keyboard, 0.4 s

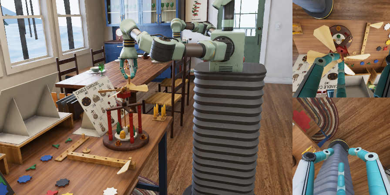R 215 316 1969, 0 100 0, 99 0 13, 44, tips 0 -30 146, 26 15 147, -26 15 147. L -97 300 1331, -4 100 -5, 21 -4 -98, 81, tips 0 119 121, 12 -7 148, -11 -6 148. Base. Camera 672, -1 30 95, 100 3 0

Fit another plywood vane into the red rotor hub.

L> a28 f15 w24 q18 x15
